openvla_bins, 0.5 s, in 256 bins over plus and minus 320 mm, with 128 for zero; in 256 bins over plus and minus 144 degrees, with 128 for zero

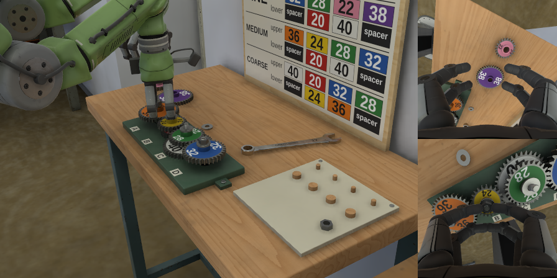R -99 -49 971, 7 88 47, 9 46 -88, 13, tips 18 -14 130, 18 14 130, -18 5 126, -18 -6 126. L -160 -214 1194, 7 88 47, 64 -40 65, 55, tips 18 35 135, 18 -36 135, -18 -35 135, -18 35 135. Base. Camera 466, -7 -88 -47

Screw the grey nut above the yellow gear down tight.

132 125 133 132 176 154 0 128 127 129 128 130 130 128 131 131 128 125 130 128 128 128 128 128 128 111 128 128 128 128 128 128 128 128 128 128 128 128 128 128 128
